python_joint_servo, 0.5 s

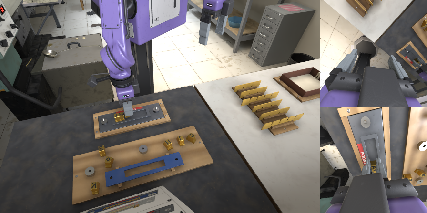R joints 158 6 -32 134 24 -30 -99, 324 -411 48, 0 0 -100, 86 -50 0, 18. L joints 130 3 73 85 102 98 -137, 416 -82 231, 0 0 -100, 0 -100 0, 94. Torso joints 692. Base. Camera 720 -665 526, -48 51 -71, 73 68 -1
right.servo_j([2.766, 0.096, -0.567, 2.331, 0.413, -0.531, -1.722])
right.gripper.move(0.018)
left.servo_j([2.271, 0.047, 1.272, 1.490, 1.774, 1.713, -2.385])
left.gripper.move(0.094)
torso.move(0.692)
base.move(0.000, 0.000, 0.000)

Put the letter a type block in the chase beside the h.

right.servo_j([2.748, 0.114, -0.568, 2.323, 0.407, -0.514, -1.733])
right.gripper.move(0.010)
left.servo_j([2.271, 0.047, 1.272, 1.489, 1.774, 1.713, -2.385])
